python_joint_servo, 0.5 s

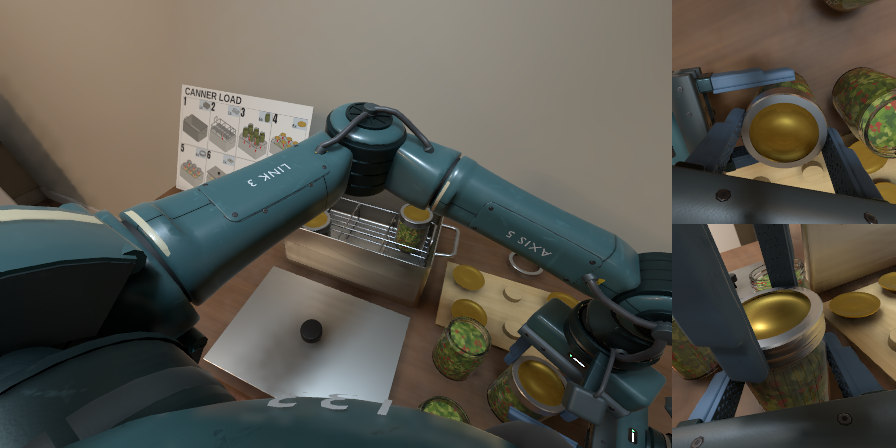R joints 25 62 -59 107 -37 39 -101, 363 -113 56, 10 96 -26, 99 -10 0, 68. L joints 91 -5 -100 88 -89 80 -112, 363 -114 102, 0 0 -100, 42 91 0, 70. Torso joints 407. Base. Head 33 43. Camera 98 46 520, 61 40 -68, 55 -83 0
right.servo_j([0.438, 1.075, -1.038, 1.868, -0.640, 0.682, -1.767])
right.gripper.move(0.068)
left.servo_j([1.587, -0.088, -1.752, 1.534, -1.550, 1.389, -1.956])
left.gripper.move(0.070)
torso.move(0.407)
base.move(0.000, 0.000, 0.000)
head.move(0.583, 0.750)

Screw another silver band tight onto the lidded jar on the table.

right.servo_j([0.440, 1.074, -1.039, 1.868, -0.642, 0.683, -1.765])
right.gripper.move(0.050)
left.servo_j([1.579, -0.095, -1.754, 1.528, -1.562, 1.390, -2.839])
left.gripper.move(0.057)
head.move(0.580, 0.750)
